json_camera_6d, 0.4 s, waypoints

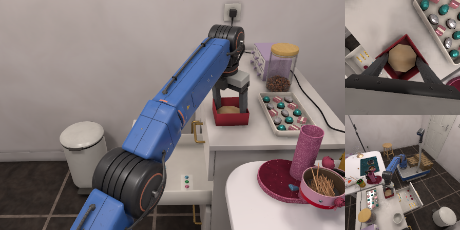R 204 -17 1015, 18 73 66, 70 38 -60, 94. Camera 1362, -3 -83 -55
{"arm": {"position": [0.204, -0.017, 1.015], "rotation": [0.689, -0.571, 0.446, 0.702, 0.376, -0.605], "gripper": 0.094}}

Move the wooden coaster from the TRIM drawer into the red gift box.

{"arm": {"position": [0.193, -0.066, 0.968], "rotation": [0.649, -0.690, 0.320, 0.703, 0.383, -0.600], "gripper": 0.095}}
